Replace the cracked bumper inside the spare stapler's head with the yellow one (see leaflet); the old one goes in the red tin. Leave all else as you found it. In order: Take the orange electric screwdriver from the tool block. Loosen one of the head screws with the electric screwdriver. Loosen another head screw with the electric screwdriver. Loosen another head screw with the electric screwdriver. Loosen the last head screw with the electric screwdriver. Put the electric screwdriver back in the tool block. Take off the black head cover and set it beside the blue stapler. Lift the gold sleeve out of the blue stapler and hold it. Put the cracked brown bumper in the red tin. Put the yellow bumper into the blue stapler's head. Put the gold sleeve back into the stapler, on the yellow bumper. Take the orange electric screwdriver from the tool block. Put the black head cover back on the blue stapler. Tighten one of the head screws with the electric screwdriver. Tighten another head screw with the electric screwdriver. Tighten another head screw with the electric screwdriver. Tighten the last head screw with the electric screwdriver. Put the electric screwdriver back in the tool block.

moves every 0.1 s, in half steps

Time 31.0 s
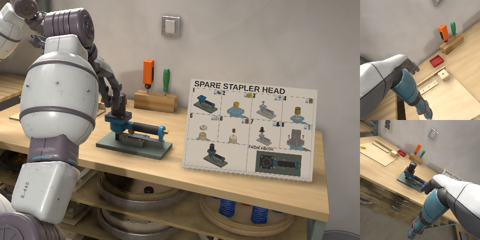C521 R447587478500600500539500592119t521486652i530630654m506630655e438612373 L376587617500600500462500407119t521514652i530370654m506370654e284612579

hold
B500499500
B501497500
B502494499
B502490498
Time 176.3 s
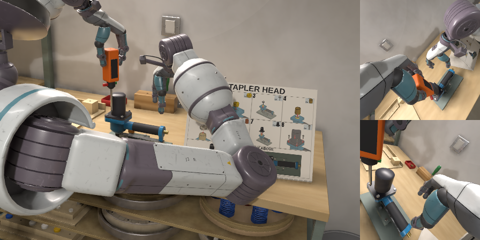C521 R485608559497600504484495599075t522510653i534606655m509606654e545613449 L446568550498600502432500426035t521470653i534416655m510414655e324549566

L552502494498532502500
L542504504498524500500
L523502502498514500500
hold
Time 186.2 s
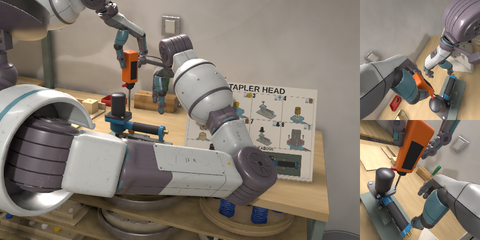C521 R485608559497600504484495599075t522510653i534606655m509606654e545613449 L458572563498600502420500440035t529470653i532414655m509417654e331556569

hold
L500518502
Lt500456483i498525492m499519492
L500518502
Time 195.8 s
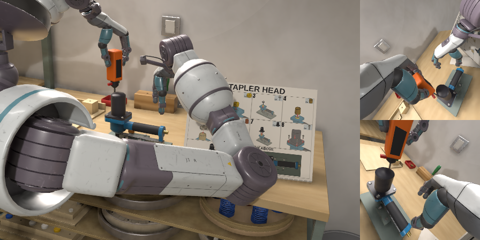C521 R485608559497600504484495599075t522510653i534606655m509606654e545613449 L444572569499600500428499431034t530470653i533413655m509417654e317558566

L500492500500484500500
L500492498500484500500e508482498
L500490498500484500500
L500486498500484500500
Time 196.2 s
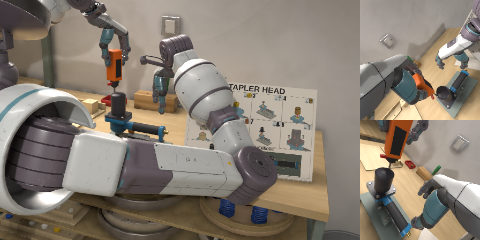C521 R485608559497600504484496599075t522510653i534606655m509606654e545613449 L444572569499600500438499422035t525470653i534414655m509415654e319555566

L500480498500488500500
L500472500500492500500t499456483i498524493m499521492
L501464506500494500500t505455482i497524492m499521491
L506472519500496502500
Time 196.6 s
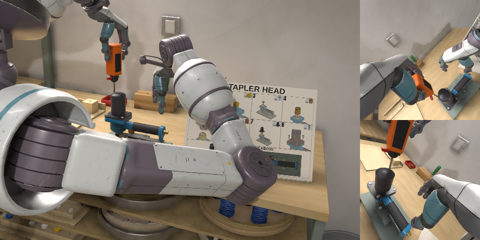C521 R485608559497600504484495599075t522510653i534606655m509606654e545613449 L444567570499600500443499418035t522470653i534415655m509414654e321552566

L512488553500494502500
L518506582500490500500e519504504
L521514600500486500500e523506506
L524512601500486500500e530504507
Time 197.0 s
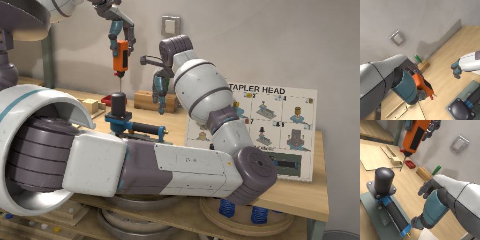C521 R485608560497600504484496599075t522510653i534606655m509606654e545613449 L448568587498600499450498413035t523470653i533415655m509414654e326553567

L526512601502486500500e532502506
L524512601502486500500e534502506
L524514603502484500500e540506507
L524514605502484500500e544504506
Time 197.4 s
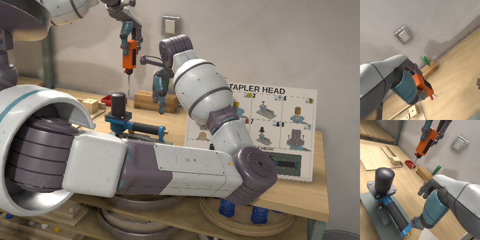C521 R485608559497600504484495599075t522510653i534606655m509606654e545613449 L453570609498600498460497408035t523470653i533415655m509414654e334553569

L524514603502486500500e546506505
L524512603504486499500e552502504
L524512603504486499500e558502503
L526512603504486499500e565500502
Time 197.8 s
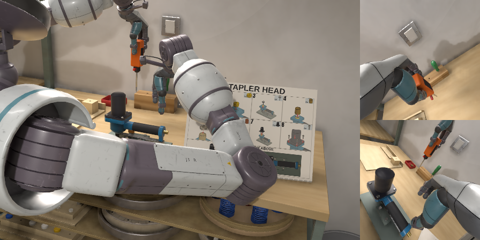C521 R485608559497600504484496599075t522510653i534606655m509606654e545613449 L458573632498600498470497405035t523470653i533415655m509415654e345554569

L526512603504484499500e571500499
L524514601502484502500e580500495
L523512599502486500500e586498492
L523512589504488499500
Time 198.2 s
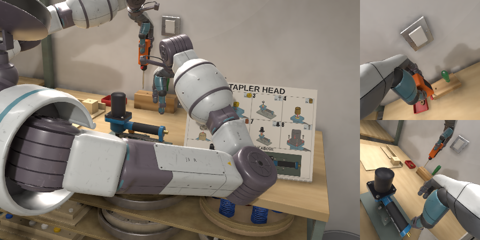C521 R485608559497600504484496599075t522510653i534606655m509606654e545613449 L463576654498600497480497402035t523470653i533415655m509415654e363554568

L516520560504492499500
L508528531504496499500
L502518512
L498504502
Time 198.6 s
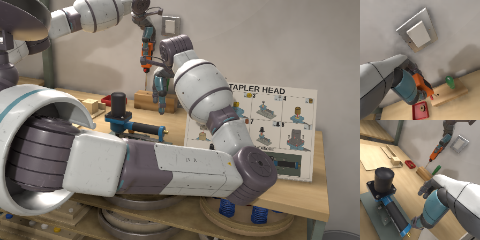C521 R485608560497600504484496599075t522510653i534606655m509606654e545613449 L464581660498600498483498401035t523470653i533415655m509415654e372556567

hold
hold
hold
hold
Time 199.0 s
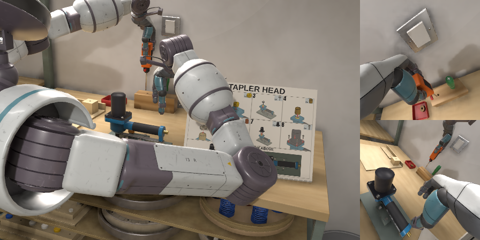C521 R485608559497600504484495599075t522510653i534606655m509606654e545613449 L464581660498600499483498401035t523470653i533415655m509415654e371556568

hold
hold
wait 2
L505502503
L507506505
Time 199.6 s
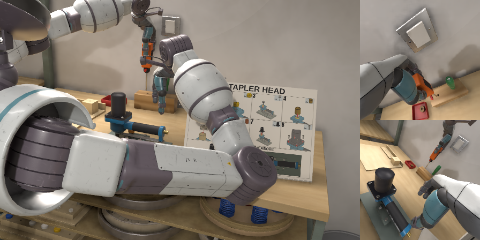C521 R485608559497600504484495599075t522510653i534606655m509606654e545613449 L465581660498600499483498401035t523470653i533415655m509415654e371556568

L509508506
L507506507
L505508503
L502510500t506455482m499521492
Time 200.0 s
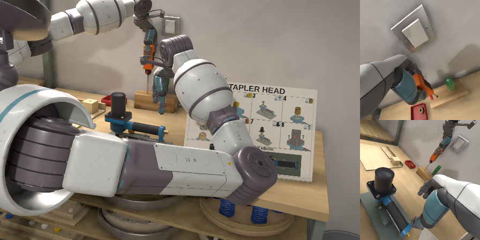C521 R485608559497600504484495599075t522510653i534606655m509606654e545613449 L466584661498600498483498401035t523470653i533415655m509415654e374557567

L500512498
L500512500
L500506500
hold
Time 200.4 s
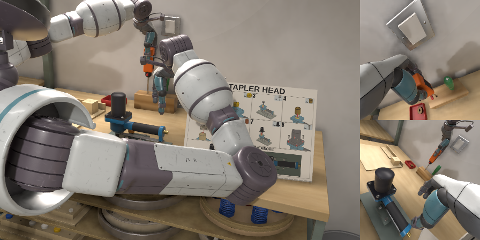C521 R485608559497600504484495599075t522510653i534606655m509606654e545613449 L466586661498600499483498401035t525470653i533415655m509415654e373559568

hold
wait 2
L500518500
L500540498t503455482
L498556498e483520507
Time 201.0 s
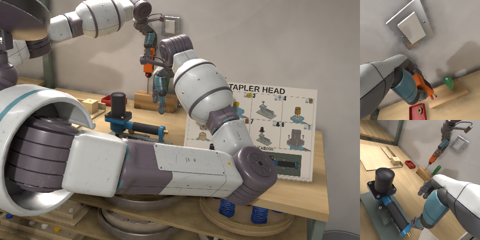C521 R485608559497600504484495599075t522510653i534606655m509606654e545613449 L467587661499600500483499401035t525470653i533415655m509415653e372560568

L499578504
L500592508
L502574512
L500516500
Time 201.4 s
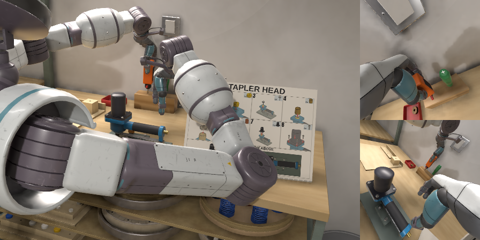C521 R485609560497600504484496599075t522510653i534606655m509606654e545613449 L467600662498600499483498401035t525471653i533415655m508416653e370565569

hold
hold
hold
L501504504t501465489i498518495m500515495
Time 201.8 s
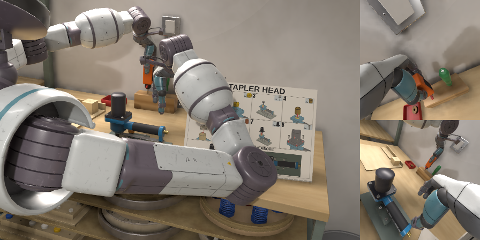C521 R485608559497600504484495599075t522510653i534606655m509606654e545613449 L466600661498600499483499401035t525471653i533415655m508416654e369565569

Lt500488498i500506499m500505499
Lt500501500i500499500m499500500
Lm500499500
Li500499500m500499500
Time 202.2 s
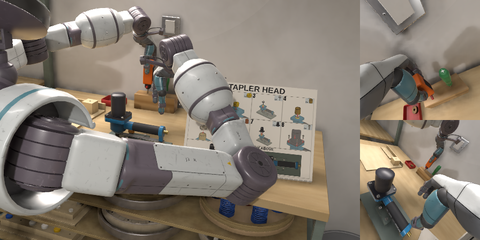C521 R485608559497600504484495599075t522510653i534606655m509606654e545613449 L466600661498600499483499401039t525473653i533413655m508415654e370565569

Lt500500499i500499500m500499500
Lt500502500i500497500m500497500
Lt498506500i500493500m500492500
Lt497509500i500489499m501489500
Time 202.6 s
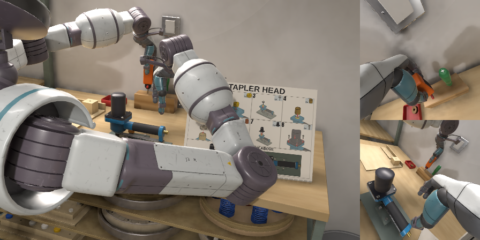C521 R485608559497600504484495599075t522510653i534606655m509606654e545613449 L466601661498600499483498401045t525476653i533409655m508411654e370566569

Lt497506500i500492500
Lt498502500i500498500m500497501
hold
L500496500t499499500
